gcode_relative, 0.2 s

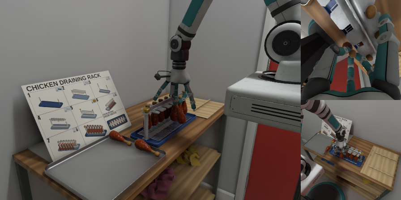R 458 -58 937, 0 0 -100, 5 -100 0, 15, tips 0 -16 146, 97 -32 142, 10 14 146, -8 10 146, -94 -31 143. Base. Camera 0 747 1234, 57 -76 -30, -79 -61 2

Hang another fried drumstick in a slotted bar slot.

G91 G1 X1.7 Y0.3 Z-0.4 A0.0 B0.0 C0.0 S0.0
M100 (thumb) 0.0 -1.2 0.3
M100 (middle) -1.0 -0.5 -0.9
M100 (ring) 0.3 1.0 0.1
